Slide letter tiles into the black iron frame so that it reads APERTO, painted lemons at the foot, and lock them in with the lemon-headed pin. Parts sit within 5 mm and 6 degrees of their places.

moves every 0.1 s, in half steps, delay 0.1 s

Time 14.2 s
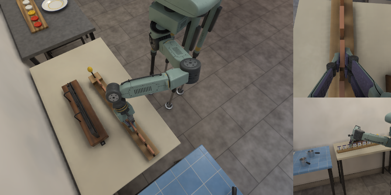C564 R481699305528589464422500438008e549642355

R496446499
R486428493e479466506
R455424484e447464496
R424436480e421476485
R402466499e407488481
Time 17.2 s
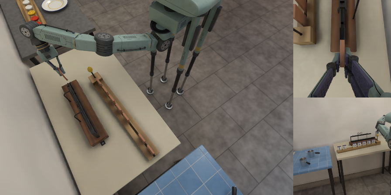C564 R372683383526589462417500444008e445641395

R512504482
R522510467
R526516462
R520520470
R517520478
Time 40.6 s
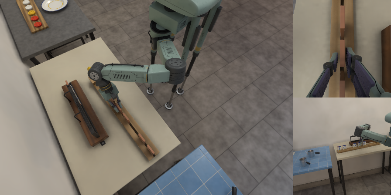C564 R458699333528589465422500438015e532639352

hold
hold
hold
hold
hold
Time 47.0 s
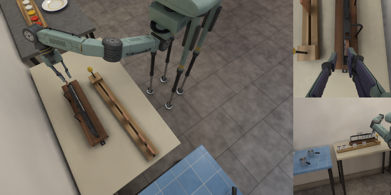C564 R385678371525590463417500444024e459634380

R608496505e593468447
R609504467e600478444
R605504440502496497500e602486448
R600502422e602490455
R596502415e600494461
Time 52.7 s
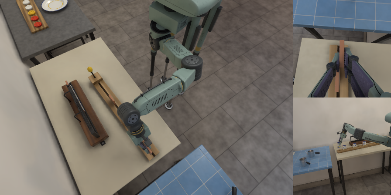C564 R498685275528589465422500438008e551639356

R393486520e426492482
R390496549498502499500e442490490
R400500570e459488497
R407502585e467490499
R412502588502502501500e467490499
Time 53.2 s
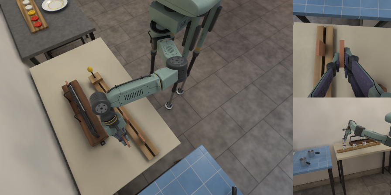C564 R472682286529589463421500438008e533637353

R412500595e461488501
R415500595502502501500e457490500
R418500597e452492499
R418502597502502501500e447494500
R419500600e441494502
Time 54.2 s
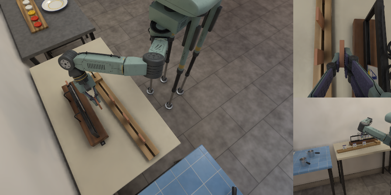C564 R431682337527589463419500441008e506632355

R417500599500502500500e412502523
R416500598e409504528
R415502595500502500500e406506536
R413502591e406506543
R408502588502502501500e402510553
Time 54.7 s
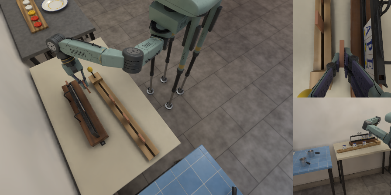C564 R410682363527589463419500442008e483633362

R404502583e402514560
R397502575499504502500e400518570
R393502563e402518581
R400504539e413520584
R407504517e423524583
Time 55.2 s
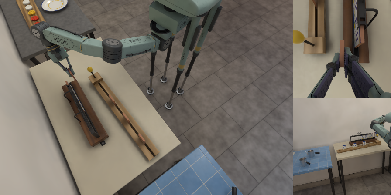C564 R388683381527589462418501443008e458637380

R432504498
R458502491
R481500489
hold
hold
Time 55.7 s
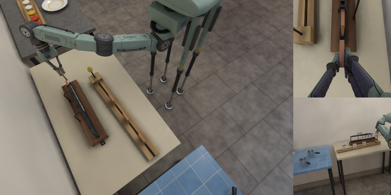C564 R372683383526589462418500443008e445641395

hold
R513504484
R524510468
R528516461
R523518470
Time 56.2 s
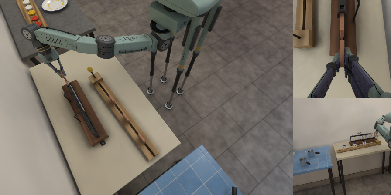C564 R375685379525589462417499444008e448641391

R517520478
R513518480
R519510472e520494477
R523502465e527490475
R529500460e530490470
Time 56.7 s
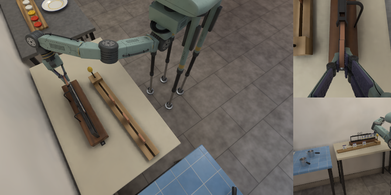C564 R380689372526589462417500444008e452642383

R528500461
R521500468
R516500477
R508500488
R503500495
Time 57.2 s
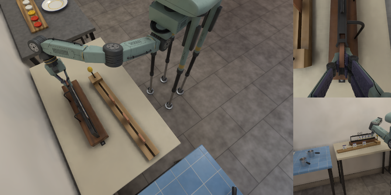C564 R385689364526589462417500444008e459641377

hold
hold
R501500498500500500516
hold
R500500500
hold
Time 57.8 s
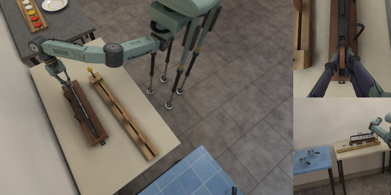C564 R385689363526589462418500443014e459641376

hold
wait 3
R496484507
R491468513
R489446527
R498436539e494466527
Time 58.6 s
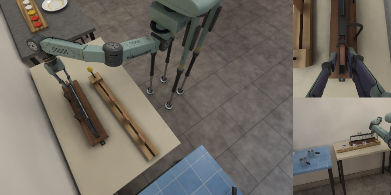C564 R385686365526589462417500444024e458640378

R527444554e519454508
R560462557e550450483
R590484534500498500500e575456459
R608498507501496498500e592466446
R614504470e598476443
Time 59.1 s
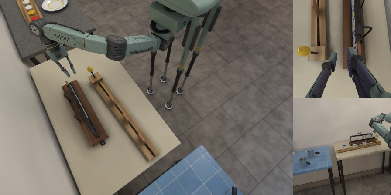C564 R394674376525589461417499444024e466629377

R607504444499496497500e602482448
R597502423499496497500e597488456
R590502416501496498500e595494462
R588502412501496498500e593498468
R589500410501496498500e592500475
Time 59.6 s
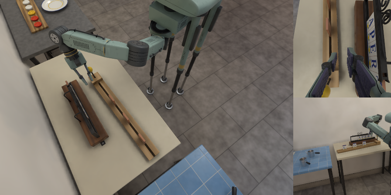C564 R420675361527588461419499442024e492624363

R588500412501496498500e591500479
R589500413503496499500e592502485
R591502419502496501500e592504489
R597502420e594506496
R597504427500498500500e591506501
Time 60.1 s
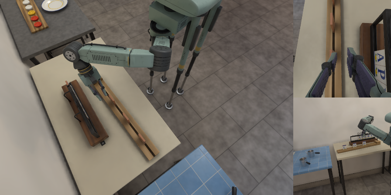C564 R443675338528589464421500439024e516625358

R602508431e592510503
R593524440500498500500e584516503
R581542451500498500500e571522502
R553546468
R528536483
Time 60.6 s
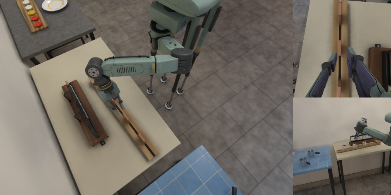C564 R466680321528589464422500438024e538628357

R509520494
hold
R500502500
hold
R500504500
R502518501
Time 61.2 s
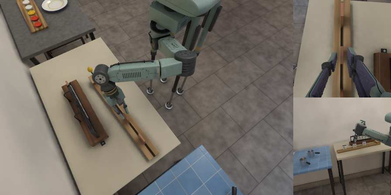C564 R470685319528589464422500438024e541631357

R502536501
R500554500
R499560502e499522490
R499550502e500518493
R500532500e501512496
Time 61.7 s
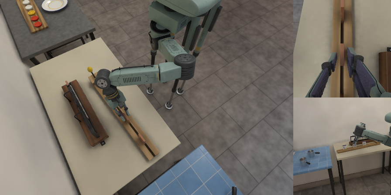C564 R470693319528589464422500438024e541635355

R500516500
hold
hold
R500500500
R500500500500500500476
hold
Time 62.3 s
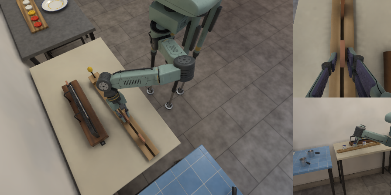C564 R470699319528589464422500438024e541637354

hold
hold
hold
hold
hold
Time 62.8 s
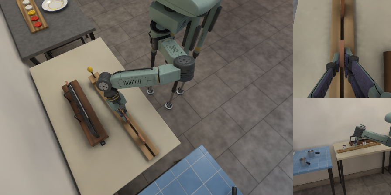C564 R470699319528589464422500438009e542637354

hold
hold
hold
R500488500
R500474500
R494448501
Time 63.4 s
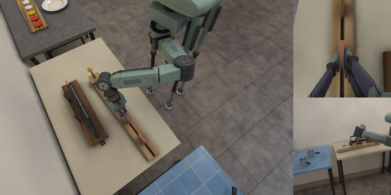C564 R470698319528589464422500438008e542637354

R485430504e485466512
R455426513e457462507
R423438525e429470498
R397462539501502498500e405484492
R387484547e395494492
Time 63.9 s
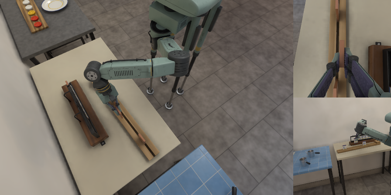C564 R461683322528589464422500438008e534630356

R386498556500504500500e394500497
R388500563e398502502
R392500572499504502500e396504508
R396502577e399504514
R401504580499504502500e400506520
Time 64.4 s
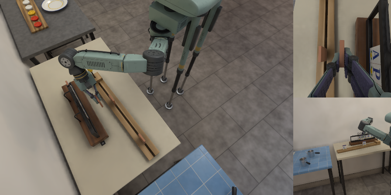C564 R433681338528589464420501440008e506629356

R404502583e401506525
R406502586e404508532
R404500590500504500500e401510540
R406502586e404512546
R406502584e403514555
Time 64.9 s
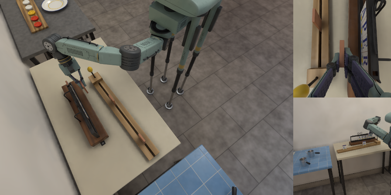C564 R409682360527589463419500441008e480631365

R403502580499502502500e403518563
R398504576499504502500e403522573
R396506563e403526584
R400506541e414530589
R424504517
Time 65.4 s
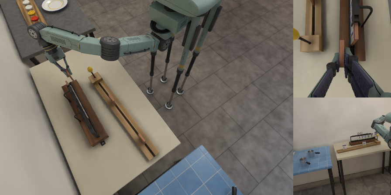C564 R381683382527589463418501443008e455637383

R452502499499502502500
R480502494
hold
R499500497
hold
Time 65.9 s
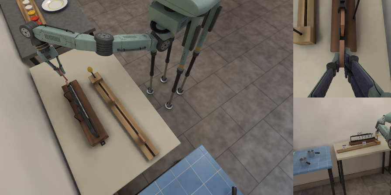C564 R372684383526589462417500444008e445641395

hold
R511504483
R521510468
R526514462
R523518470
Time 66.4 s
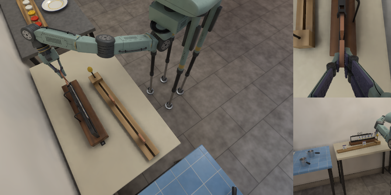C564 R375685379526589462417500444008e447641391

R517520478
R515518481
R518512473e523496477
R523504465e528490473
R528500458e532490471
